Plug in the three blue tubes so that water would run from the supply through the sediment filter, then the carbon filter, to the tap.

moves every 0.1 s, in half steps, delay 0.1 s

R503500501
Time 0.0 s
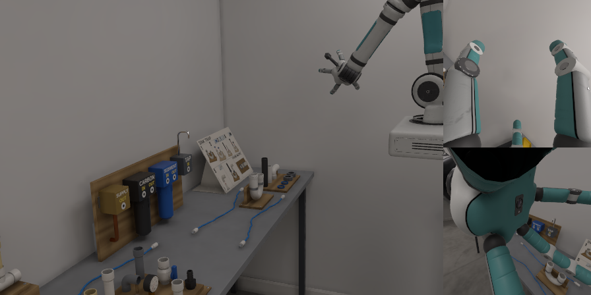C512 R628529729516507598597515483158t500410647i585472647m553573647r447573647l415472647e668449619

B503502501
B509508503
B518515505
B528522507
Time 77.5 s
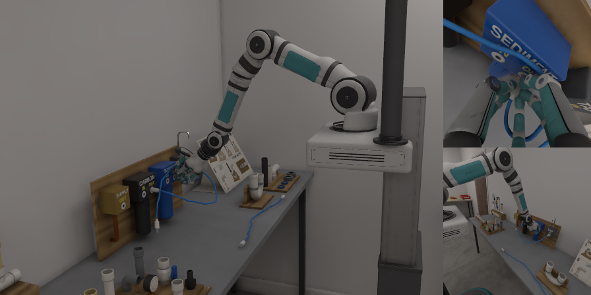C512 R454627693437570534559514579010t500485646i518495645m507508645r497513644l482494645e537496642

R496502504500502500500t500516491i484505490m487484487r505485491l519506489
R493498504m487484486r505484490l519506488
hold
Rm488484487r505485490
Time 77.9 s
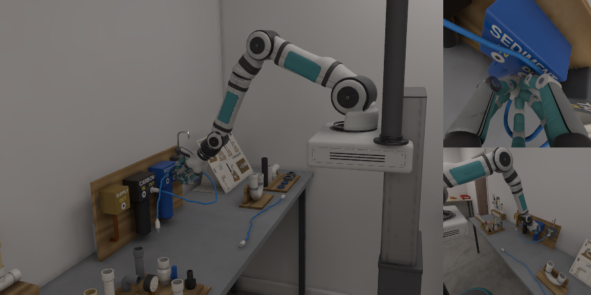C512 R454628693438570535559514579010t500485646i517495644m507508645r496513644l482495645e537497641

hold
hold
R494496505503500505500
R494492505504500512500
R492490506507498519500
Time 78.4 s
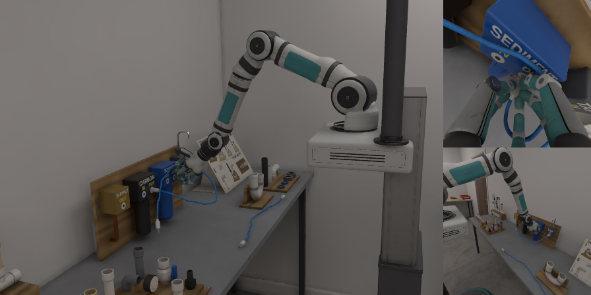C512 R454628693435567535559515580010t500485646i517495644m506508645r496513644l482495645e537497642

R489488505512498528500
R491490504514498533500
R490490507516496537500
R490496507517496538500i493503495l521504489
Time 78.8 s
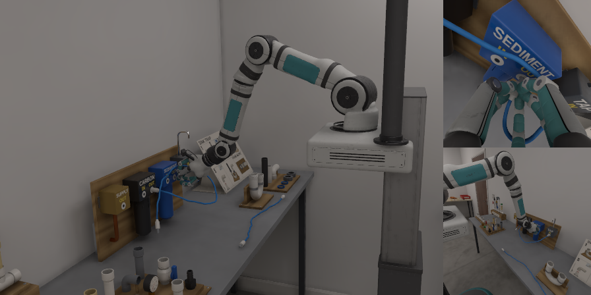C512 R454627693422549539553519582008t500488645i509496640m506508645r496513644l479496645e536503645

R488498508518496540500
R488496508517496538500
R487494506514498533500
R491496504510498524500
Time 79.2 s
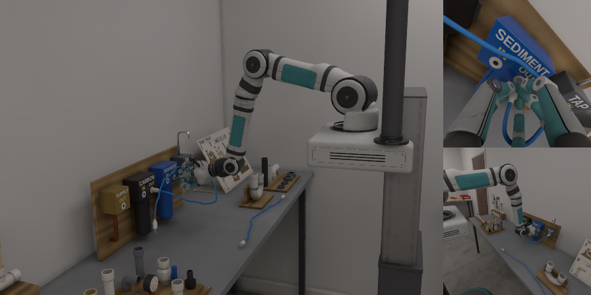C512 R452627693412524541546522586004t500491644i510496640m504505644r496513643l486490644e533516649

R498498501506498517500i493503496m490487489r505484491l514511490
hold
Rt500508495i494502497m492489491r505485492l511510492
Rt500509495i493502497m492489491r507485491l512507493
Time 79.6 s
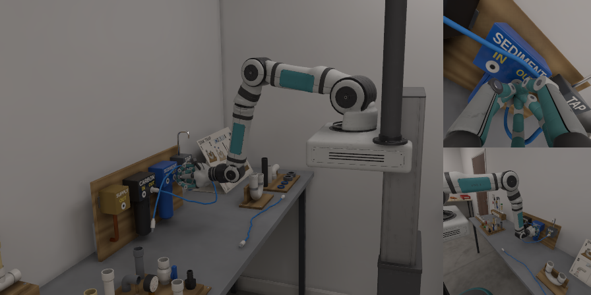C512 R452627694410516541544523587000t500492643i510497640m502504642r494511643l489494642e533519650

Rt500496503i509497507m504504504r497503503l494500504
Rt500499503i506498507m502502504r499500503l497501504
Rt500501502m501500504r500499502l499501503
Rt500503501i498501502m498498504r502497501l503501501
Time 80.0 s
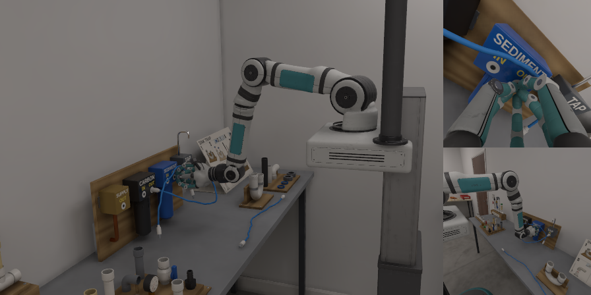C512 R452627694410516541543523587005t500491646i516495646m504505647r491512647l485495647e533520650

Rt500505500i496501500m496496501r504496499l505502500
Rt500505500i495502500m496495499r504495499l505502500
Rt500506499i494502499m496495497r505495499l506502499
Rt500508499i493502499r505494500l507502499
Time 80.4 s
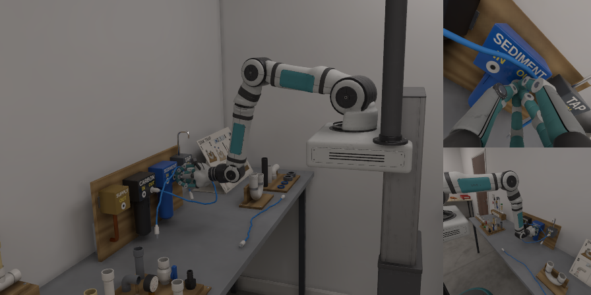C512 R452627694410516541543523587002t500493648i514496648m504505650r492510648l487496648e533520650

Ri492502499m496495497r506492500l509502501
Ri491503500r507491498l510503500
Ri489503499l512503497
Ri488504497r507491495l512503495
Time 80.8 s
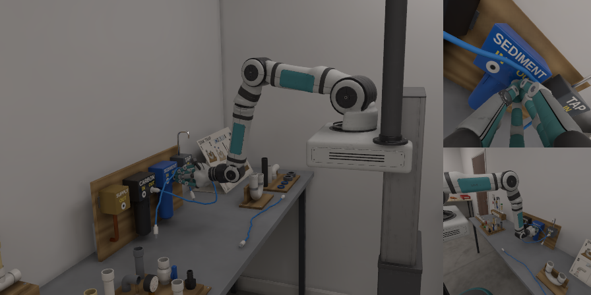C512 R452627694410516541543523587001t500494650i512496652m505506651r493509652l489497652e533520650

Ri488504496m497496498
Rt500510495i486505492m493491494r508488493l514504493
Rt500516492i477507487m488483489r514481488l523507488
Rt500522487i470510480m483477482r519474481l531509481
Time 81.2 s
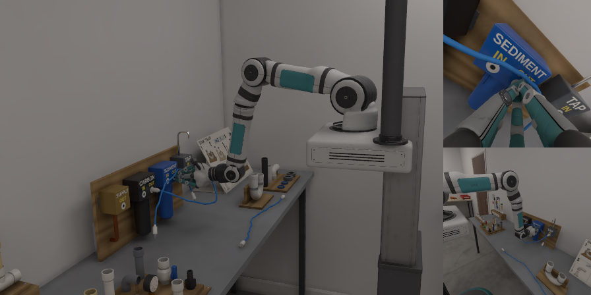C512 R452627694410516541543523587000t500495650i511497652m505506651r494509652l490498652e533520650

Ri469510480m483477482r519474480l532509480
Rm483476482
hold
hold
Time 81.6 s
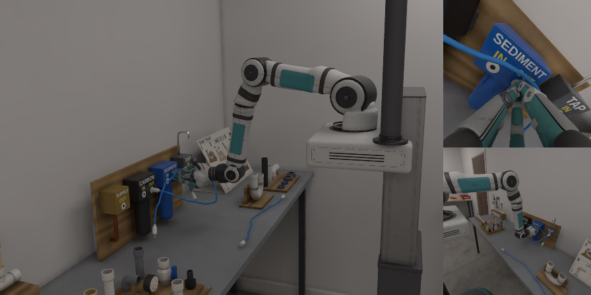C512 R452627694410516541543523587000t500496649i510497652m504506651r494508651l490498652e533520650

hold
hold
hold
hold
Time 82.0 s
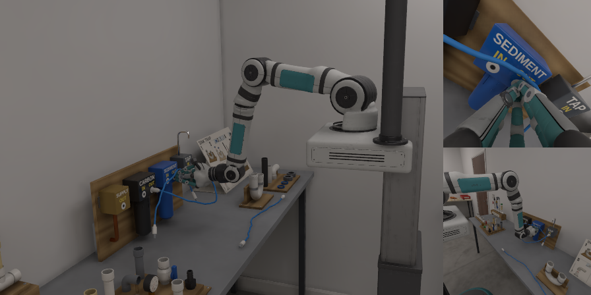C512 R452627694410516541543523587000t500496649i510497652m504506651r494508651l490498652e533520650

hold
hold
hold
hold
hold
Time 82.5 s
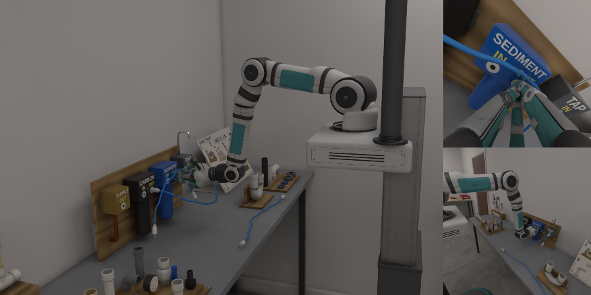C512 R452627694410516541543523587000t500496649i510497652m504506651r494508651l490498652e533520650

hold
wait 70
Rt500519489i471509482m484478483r518476482l530508482
Rt500507494i483505488m491488490r510486489l517504489
Rt500490498i503499494m504506496r497503495l496498496
